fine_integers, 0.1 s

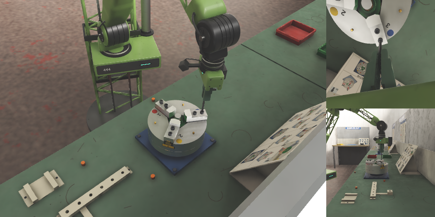R 786 212 195, 0 0 -100, -99 13 0, 5. Base. Camera 1393 -103 838, -67 19 -72, 25 97 2
78627,21192,19529,-20676,23610,-48,543,0,0,0

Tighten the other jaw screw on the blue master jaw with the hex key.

78571,21191,19023,-22099,22281,-43,0,6,-8,-2
